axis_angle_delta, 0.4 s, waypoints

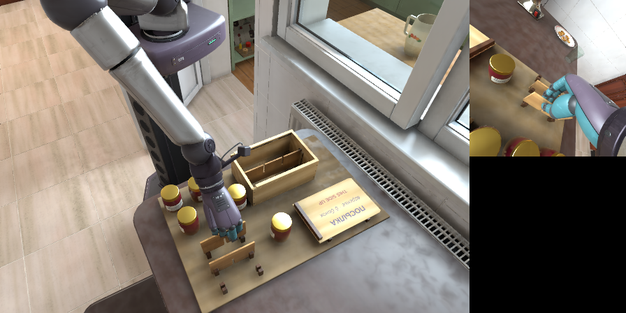R 515 -233 96, 0 0 -100, 93 -36 0, 0, tips 15 40 124, 24 54 126, 6 54 125, -9 38 59, -20 38 54. Base. Camera 792 -482 817, -46 46 -76, 74 68 -4

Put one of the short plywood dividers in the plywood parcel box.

position: -0.2 1.6 7.9; rotation: 0.00 -0.01 -1.00 5.3; gripper: 0.1; thumb: 0.2 1.7 -0.7; index: -0.2 -0.9 -0.3; middle: 0.0 -0.8 -0.4; ring: 0.0 0.0 0.0; little: 0.1 0.0 0.1
base: 0.0 0.0 0.0
